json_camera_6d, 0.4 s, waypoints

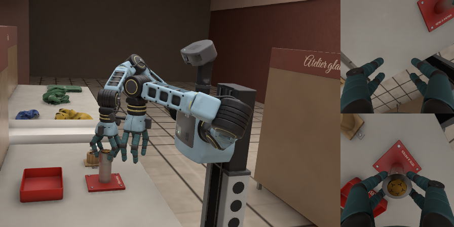R -250 158 1309, -8 97 22, 92 16 -35, 36, tips 20 -26 130, 19 27 131, -19 27 131, -19 -27 131. L -115 130 1079, -8 97 22, 25 -19 95, 56, tips 19 36 131, 19 -36 132, -19 -36 132, -19 36 131. Base. Camera 580, 8 -97 -22
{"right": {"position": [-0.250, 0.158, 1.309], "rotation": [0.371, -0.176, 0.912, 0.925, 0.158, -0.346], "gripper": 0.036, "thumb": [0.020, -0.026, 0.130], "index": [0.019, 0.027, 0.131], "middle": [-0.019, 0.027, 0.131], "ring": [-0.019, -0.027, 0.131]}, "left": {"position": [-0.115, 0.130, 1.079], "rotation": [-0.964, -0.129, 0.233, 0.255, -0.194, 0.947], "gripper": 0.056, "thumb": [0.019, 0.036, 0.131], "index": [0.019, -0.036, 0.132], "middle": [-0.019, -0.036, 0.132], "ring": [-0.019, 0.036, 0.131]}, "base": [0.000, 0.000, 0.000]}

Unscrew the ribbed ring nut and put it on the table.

{"right": {"position": [-0.250, 0.156, 1.309], "rotation": [-0.574, -0.224, 0.788, 0.814, -0.058, 0.577], "gripper": 0.021, "thumb": [0.019, -0.001, 0.120], "index": [0.019, -0.013, 0.111], "middle": [-0.019, -0.013, 0.111], "ring": [-0.019, 0.012, 0.111]}, "left": {"position": [-0.115, 0.130, 1.079], "rotation": [-0.964, -0.129, 0.233, 0.255, -0.194, 0.947], "gripper": 0.056, "thumb": [0.019, 0.036, 0.131], "index": [0.019, -0.036, 0.132], "middle": [-0.019, -0.036, 0.132], "ring": [-0.019, 0.036, 0.132]}, "base": [0.000, 0.000, 0.000]}
